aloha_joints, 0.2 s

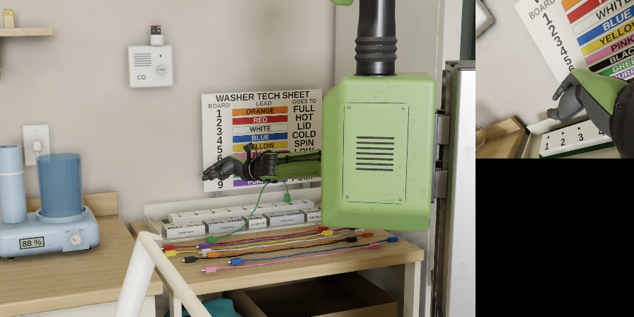R joints 1 65 59 0 135, 539 -700 148, 91 14 -38, 23 -96 18, 12, tips 15 28 125, 15 66 125, 7 43 74, -10 40 65. Torso joints 708. Base. Camera 23 1054 542, 23 -95 -19, -97 -23 -1
[0.024, 1.132, 1.031, 0.005, 2.355, 0.12, 0.015, 0.028, 0.125, 0.015, 0.066, 0.125, 0.007, 0.043, 0.074, -0.010, 0.040, 0.065, 0.708, 0.000, 0.000, 0.000]

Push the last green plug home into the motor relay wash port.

[0.020, 1.136, 1.035, 0.003, 2.361, 0.11, 0.015, 0.028, 0.125, 0.015, 0.066, 0.125, 0.007, 0.043, 0.074, -0.010, 0.040, 0.066, 0.681, 0.000, 0.000, 0.000]
